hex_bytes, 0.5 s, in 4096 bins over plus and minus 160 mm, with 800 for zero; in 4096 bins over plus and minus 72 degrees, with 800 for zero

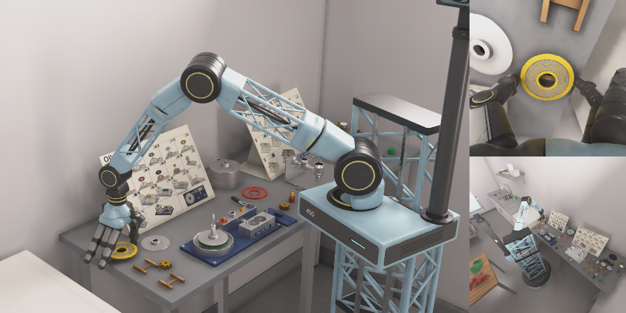R -367 1186 1877, 0 100 0, -54 0 -84, 100, tips 0 -64 176, 30 123 159, 0 59 178, -30 123 158. Base. Camera 1209, 0 41 91, 100 -1 0

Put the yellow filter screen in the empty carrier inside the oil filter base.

80080080080080080075180088A7FE80075C8808007487F280075B88B800800800
